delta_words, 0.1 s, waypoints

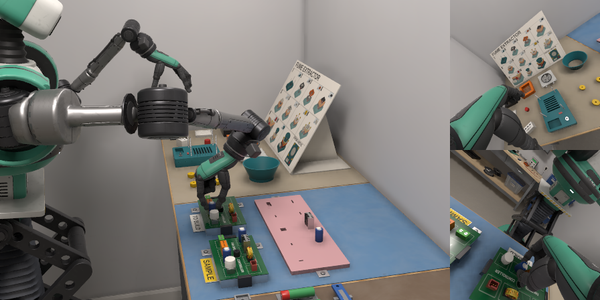R -56 569 1163, -4 100 0, -99 -4 -13, 5, tips 15 33 124, 16 60 125, 7 45 63, -10 43 56, -22 42 51. L -190 389 1623, 0 100 0, -95 0 -32, 96, tips 15 12 123, 21 -106 124, 4 -106 125, -13 -107 122, -28 -104 102. Base. Camera 622, -1 35 94, 100 4 0

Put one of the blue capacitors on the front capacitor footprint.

R left 1 down 3 tipaway 0 close 5t501509498i502491497m500500500r500500500l501499501 L right 0 B500500500
